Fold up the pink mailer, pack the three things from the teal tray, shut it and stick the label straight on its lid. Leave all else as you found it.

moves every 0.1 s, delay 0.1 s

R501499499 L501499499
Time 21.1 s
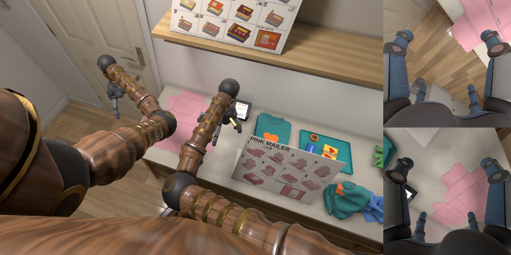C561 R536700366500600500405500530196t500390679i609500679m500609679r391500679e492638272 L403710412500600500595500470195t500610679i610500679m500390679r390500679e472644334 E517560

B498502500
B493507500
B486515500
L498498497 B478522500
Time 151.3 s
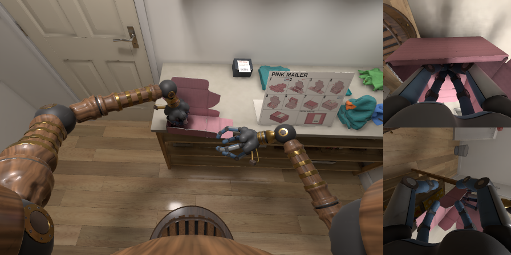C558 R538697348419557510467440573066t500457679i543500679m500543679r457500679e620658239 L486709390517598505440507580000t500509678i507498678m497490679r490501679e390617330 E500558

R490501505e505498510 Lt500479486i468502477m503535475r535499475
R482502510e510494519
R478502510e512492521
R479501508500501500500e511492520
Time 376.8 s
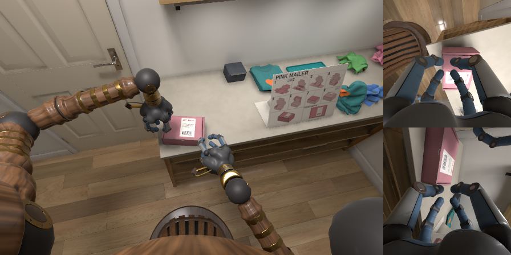C558 R519680342469543585554435553030t500475679i525500679m500524678r475500679e595657194 L462673361500600502432499573030t500524679i525500679m500475679r475500679e368611317 E500558

R537478510501492502500e549482516 L464486494
R538477511e535484510 L464486494
R535480511e526487507 L467488495
R527485508e519490506 L475490497
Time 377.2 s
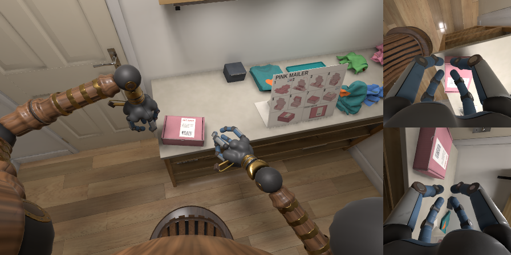C558 R533670347457541580549436559030t500475679i525500679m500524678r475500679e617649200 L447668359500600502432499573030t500524679i525500679m500475679r475500679e357607307 E500558

R517490505e511494503 L484494498
R508496502e503498501 L494497498
R503500500501500500500e499501499
Re498502499
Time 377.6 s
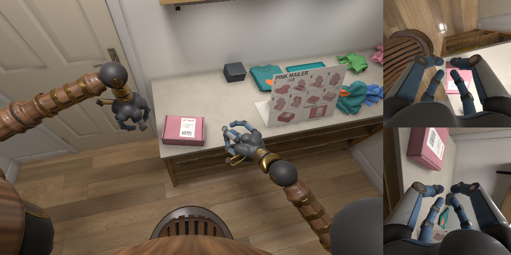C558 R542666350457541581549436559030t500475679i525500679m500524678r475500679e623646203 L439665358500600502432499573030t500524679i525500679m500475679r475500679e352605301 E500558

L500500499
hold
hold
R499500498
L500500499
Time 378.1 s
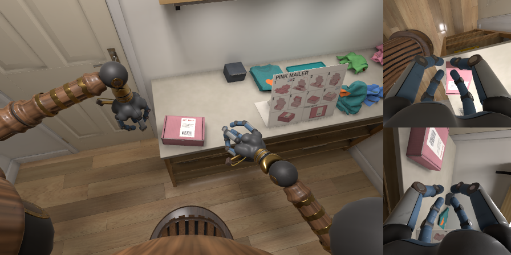C558 R542666350457541581549435558030t500475679i525500679m500524678r475500679e623646202 L439665358500600502432499573030t500524679i525500679m500475679r475500679e352605302 E500558

hold
hold
L500499499
hold
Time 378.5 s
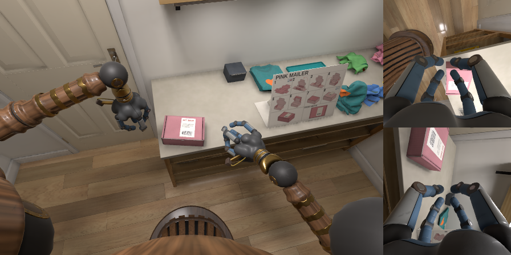C558 R541666349457541581549435558030t500475679i525500679m500524678r475500679e623646202 L439665358500600502432499573030t500524679i525500679m500475679r475500679e352605302 E500558

hold
hold
hold
hold
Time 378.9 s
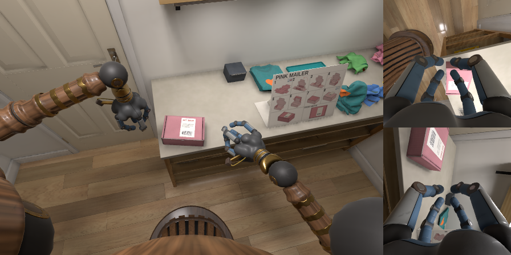C558 R542666349457541581549435558030t500475679i525500679m500524678r475500679e623646202 L439665358500600502432499573030t500524679i525500679m500475679r475500679e352605302 E500558

done
